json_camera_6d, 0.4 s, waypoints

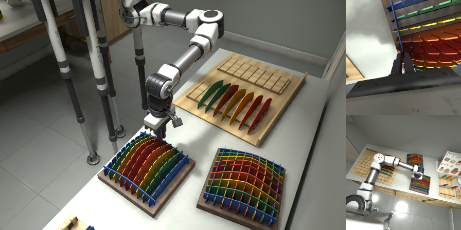R -42 76 951, 0 72 69, -58 56 -59, 8. Base. Camera 1631, 1 -72 -69
{"arm": {"position": [-0.042, 0.076, 0.951], "rotation": [0.815, 0.402, -0.416, -0.579, 0.564, -0.588], "gripper": 0.008}, "base": [0.000, 0.000, 0.000]}

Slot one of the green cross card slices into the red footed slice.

{"arm": {"position": [-0.015, 0.016, 0.948], "rotation": [0.914, 0.281, -0.292, -0.405, 0.633, -0.660], "gripper": 0.016}, "base": [0.000, 0.000, 0.000]}
